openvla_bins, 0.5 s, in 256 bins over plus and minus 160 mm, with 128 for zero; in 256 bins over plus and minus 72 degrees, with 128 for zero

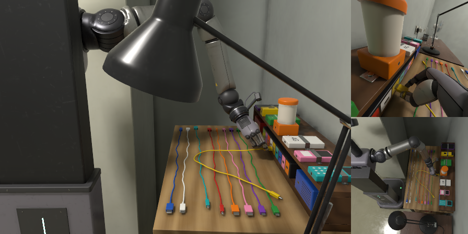R 284 93 919, 59 79 17, -10 28 -95, 3, tips 12 29 104, 13 51 105, 6 38 53, -8 36 47. Base. Camera 392, -1 -96 -28

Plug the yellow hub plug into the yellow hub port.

131 126 128 133 128 128 0 128 128 128 128 128 128 128 128 128 128 128 128 128 128 128
